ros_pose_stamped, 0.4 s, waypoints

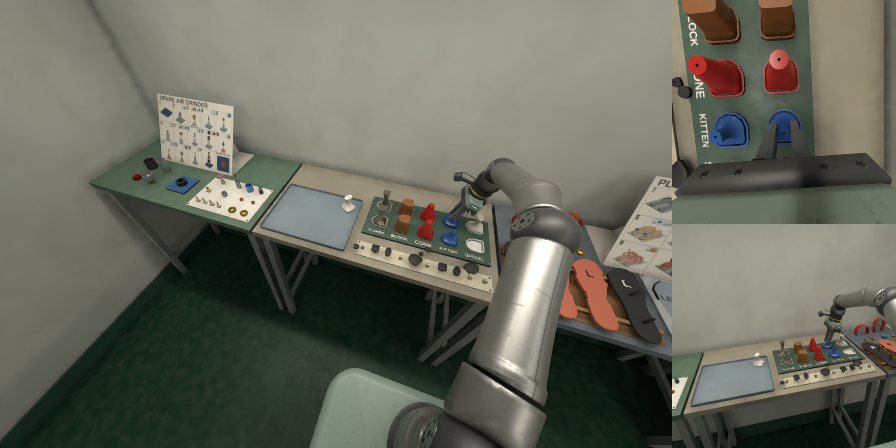R 743 -35 51, 1 28 -96, 100 1 1, 17. Base. Camera 6 176 706, 63 22 -75, 33 -94 0
pose: {position: {x: 0.7435, y: -0.0347, z: 0.0507}, orientation: {x: -0.695, y: -0.705, z: -0.104, w: 0.095}}
gripper: {position: 0.0175}
base: {forward: 0.0000, left: 0.0000, turn_left: 0.000}

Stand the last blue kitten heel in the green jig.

pose: {position: {x: 0.7436, y: -0.0347, z: 0.0507}, orientation: {x: -0.695, y: -0.705, z: -0.104, w: 0.095}}
gripper: {position: 0.0325}
base: {forward: 0.0000, left: -0.0002, turn_left: 0.000}
